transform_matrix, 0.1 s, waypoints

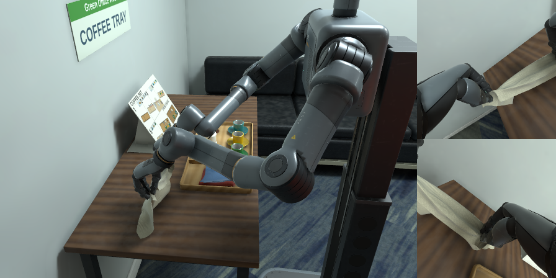R 601 4 170, 0 2 -100, 100 4 0, 0, tips 16 37 124, 24 52 125, 6 53 125, -13 48 121. L 589 211 213, 0 -2 -100, -100 -4 0, 0, tips 16 -39 125, 24 -55 125, 6 -53 125, -13 -47 121. Base. Camera 260 1018 868, 15 -86 -49, -99 -16 -2
right matrix: -0.039 0.999 -0.001 0.601 0.999 0.039 0.016 0.004 0.016 -0.001 -1.000 0.170; gripper: 0.000; thumb: 0.016 0.037 0.124; index: 0.024 0.052 0.125; middle: 0.006 0.053 0.125; ring: -0.013 0.048 0.121
left matrix: 0.041 -0.999 -0.002 0.589 -0.999 -0.041 -0.023 0.211 0.022 0.003 -1.000 0.213; gripper: 0.000; thumb: 0.016 -0.039 0.125; index: 0.024 -0.055 0.125; middle: 0.006 -0.053 0.125; ring: -0.013 -0.047 0.121
base: 0.000 0.000 0.000

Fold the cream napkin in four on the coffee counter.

right matrix: -0.038 0.999 -0.002 0.576 0.999 0.038 0.016 0.003 0.016 -0.002 -1.000 0.151; thumb: 0.018 0.051 0.120; index: 0.023 0.043 0.122; middle: 0.006 0.050 0.123; ring: -0.013 0.047 0.121
left matrix: 0.017 -1.000 -0.003 0.558 -1.000 -0.017 -0.022 0.211 0.022 0.004 -1.000 0.188; thumb: 0.018 -0.054 0.120; index: 0.023 -0.047 0.123; middle: 0.006 -0.048 0.123; ring: -0.013 -0.048 0.121
base: 0.000 0.000 -0.001
